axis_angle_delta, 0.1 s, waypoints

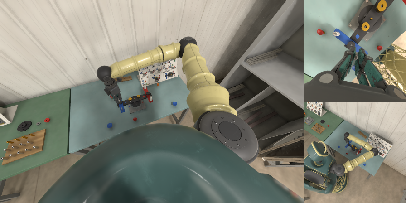R 602 -58 199, 2 0 -100, -98 -20 -2, 10. Base. Head -33 57. Camera 109 -39 802, 46 -30 -84, -54 -84 0

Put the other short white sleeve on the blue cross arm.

position: -4.5 0.9 -2.2; rotation: -0.02 0.09 1.00 7.5; gripper: 0.0
base: 0.0 0.0 0.0
head: 0.1 0.0
